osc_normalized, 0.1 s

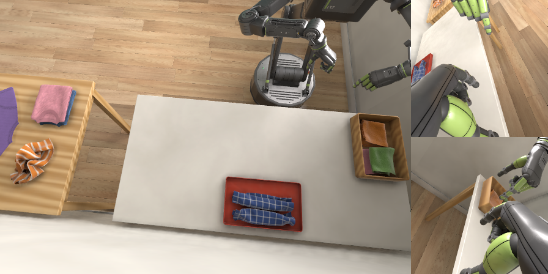R 426 -92 199, 20 2 -98, 16 99 5, 55, tips 15 -1 124, 15 94 125, 6 44 75, -10 40 66, -21 39 60. L 489 119 198, 0 0 -100, -18 98 0, 55, tips 15 1 125, 15 -94 126, 6 -44 74, -10 -40 66, -21 -39 59. Base. Camera 1095 -563 1125, -29 -3 -96, -10 99 0

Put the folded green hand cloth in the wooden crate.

[-0.005, -0.003, 0.002, 0.000, 0.000, 0.000, -0.14, 0.000, 0.000, 0.000, 0.000, 0.000, 0.000, 0.000, 0.000, 0.000, 0.000, 0.000, 0.000, 0.000, 0.000, 0.000, -0.005, -0.003, 0.003, 0.000, 0.000, 0.000, -0.14, 0.000, 0.000, 0.000, 0.000, 0.000, 0.000, 0.000, 0.000, 0.000, 0.000, 0.000, 0.000, 0.000, 0.000, 0.000, 0.000, 0.000, 0.000]
